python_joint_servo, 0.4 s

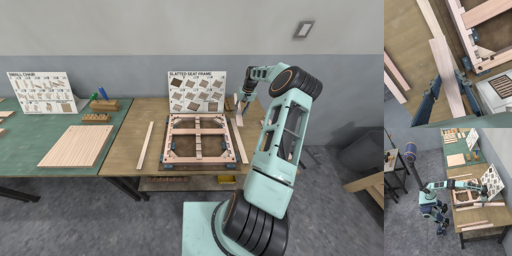R joints 30 59 27 61 -26 65 5, 650 -188 96, 1 -1 -100, 16 99 -1, 41. Torso joints 354. Base. Head 0 49. Camera -2 135 687, 66 0 -75, 0 -100 0
arm.servo_j([0.526, 1.022, 0.479, 1.063, -0.453, 1.143, 0.096])
arm.gripper.move(0.041)
torso.move(0.354)
base.move(0.000, 0.000, 0.000)
head.move(-0.001, 0.851)

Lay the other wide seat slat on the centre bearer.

arm.servo_j([0.468, 0.858, 0.449, 1.365, -0.401, 0.999, 0.513])
arm.gripper.move(0.032)
head.move(-0.001, 0.849)
